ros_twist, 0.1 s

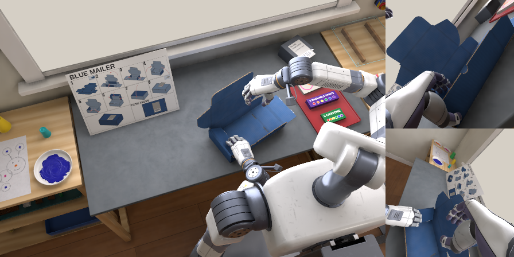R 469 -7 306, 0 -1 -100, 41 91 -1, 37, tips 15 21 124, 21 73 125, 4 73 125, -12 74 122, -28 75 109. L 403 59 47, 39 17 -90, -92 8 -38, 60, tips 15 -9 124, 21 -84 125, 4 -85 126, -12 -86 122, -28 -87 109. Base. Camera -97 369 1349, 44 -11 -89, -24 -97 0

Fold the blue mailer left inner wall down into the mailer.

right_twist: {linear: {x: -0.004, y: 0.096, z: -0.146}, angular: {x: -0.03, y: 0.03, z: 0.71}}
right_gripper: {position: 0.037}
right_thumb: {thumb_x: 0.000, thumb_y: 0.000, thumb_z: 0.000}
right_index: {index_x: 0.000, index_y: 0.000, index_z: 0.000}
right_middle: {middle_x: 0.000, middle_y: 0.000, middle_z: 0.000}
right_ring: {ring_x: 0.000, ring_y: 0.000, ring_z: 0.000}
right_little: {little_x: 0.000, little_y: 0.000, little_z: 0.000}
left_twist: {linear: {x: 0.000, y: 0.000, z: 0.000}, angular: {x: 0.00, y: 0.00, z: 0.00}}
left_gripper: {position: 0.059}
left_thumb: {thumb_x: 0.000, thumb_y: 0.000, thumb_z: 0.000}
left_index: {index_x: 0.000, index_y: 0.000, index_z: 0.000}
left_middle: {middle_x: 0.000, middle_y: 0.000, middle_z: 0.000}
left_ring: {ring_x: 0.000, ring_y: 0.000, ring_z: 0.000}
left_little: {little_x: 0.000, little_y: 0.000, little_z: 0.000}
cmd_vel: {linear: {x: 0.000, y: 0.000}, angular: {z: 0.00}}
